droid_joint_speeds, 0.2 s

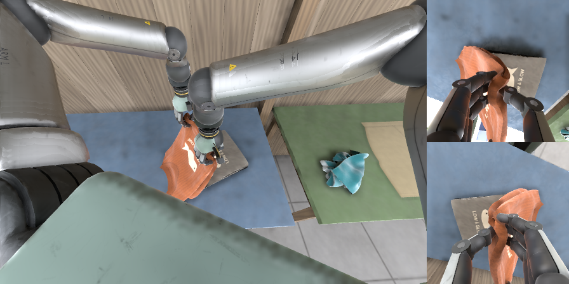R joints 117 -12 -105 102 -64 21 67, 360 140 1070, 0 0 -100, -75 66 0, 7, tips 0 -9 142, 23 7 144, 0 16 146, -23 10 146. L joints 125 49 -130 113 -70 15 -72, 491 298 1071, 0 1 -100, 75 -66 0, 6, tips 0 8 143, 23 -9 145, 0 -16 147, -23 -9 145. Torso joints 826. Base. Head 22 55. Camera 122 30 1541, 53 21 -82, 37 -93 0

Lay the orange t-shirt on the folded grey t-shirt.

[-0.07, 0.11, -0.12, 0.01, 0.04, -0.07, -0.12, 1.00, 0.000, 0.000, 0.000, 0.000, 0.000, 0.000, 0.000, 0.000, 0.000, 0.000, 0.000, 0.000, -0.16, -0.17, 0.03, -0.17, 0.09, -0.02, 0.05, 1.00, 0.000, 0.000, 0.000, 0.000, 0.000, 0.000, 0.000, 0.000, 0.000, 0.000, 0.000, 0.000, 0.000, 0.000, 0.000, 0.00, 0.00, 0.00]
